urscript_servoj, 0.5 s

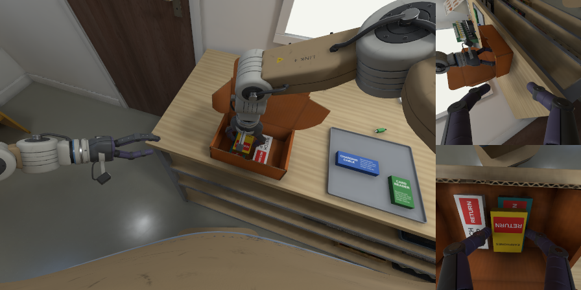R joints 93 -5 -122 75 -61 1 102, 433 -86 860, 16 -6 -99, 35 94 -1, 59, tips 0 -38 146, 0 37 147. L joints 48 71 -85 114 -8 13 41, 367 193 936, 36 -83 -43, 1 47 -88, 65, tips 0 41 146, 0 -40 147. Torso joints 545. Base. Head 0 58. Camera 87 3 1399, 52 0 -85, 0 -100 0
servoj([1.6293, -0.0858, -2.1297, 1.3133, -1.0728, 0.0124, 1.7847]) # right
rq_move(136) # right
set_thumb([0.000, -0.038, 0.146]) # right
set_index([0.000, 0.037, 0.147]) # right
servoj([0.8390, 1.2412, -1.4901, 1.9902, -0.1430, 0.2283, 0.7147]) # left
rq_move(124) # left
set_thumb([0.000, 0.041, 0.146]) # left
set_index([0.000, -0.040, 0.147]) # left
set_torso([0.545])
set_base([0.000, 0.000, 0.0000])
set_head([0.0007, 1.0187])

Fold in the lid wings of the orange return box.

servoj([1.7253, -0.0357, -2.0932, 1.5011, -1.1011, -0.0260, 1.8965]) # right
rq_move(133) # right
set_thumb([0.000, -0.039, 0.146]) # right
set_index([0.000, 0.038, 0.147]) # right
servoj([0.8353, 1.2377, -1.4922, 1.9853, -0.1396, 0.2294, 0.7108]) # left
rq_move(123) # left
set_index([0.000, -0.041, 0.147]) # left
set_torso([0.547])
set_base([0.000, 0.000, -0.0001])
